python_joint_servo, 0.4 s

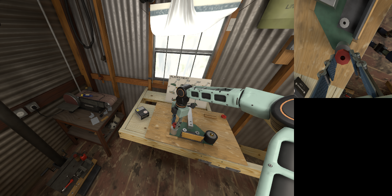R joints 15 54 68 95 -53 68 -78, 493 253 128, 1 2 -100, -59 -80 -2, 36. Torso joints 413. Base. Camera -6 182 688, 69 43 -58, 53 -85 0
arm.servo_j([0.260, 0.944, 1.186, 1.649, -0.927, 1.192, -1.364])
arm.gripper.move(0.036)
torso.move(0.413)
base.move(0.000, 0.000, 0.000)

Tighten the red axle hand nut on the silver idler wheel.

arm.servo_j([0.189, 0.828, 1.019, 1.649, -0.768, 1.096, -0.594])
arm.gripper.move(0.026)
